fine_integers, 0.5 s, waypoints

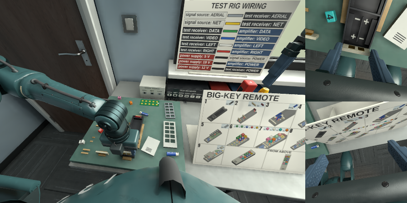R 379 -307 346, 1 1 -100, 0 -100 -1, 110. L 275 131 74, 0 0 -100, 0 -100 0, 50. Base. Camera 111 10 496, 72 9 -68, 12 -99 0
37864,-30703,34616,-31335,1,-100,11000,27508,13058,7416,-31394,28,72,4960,0,0,0

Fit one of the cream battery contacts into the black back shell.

37953,-30751,34590,-31414,1,5,11000,27905,13105,7016,-31380,276,-71,4376,1,-1,1
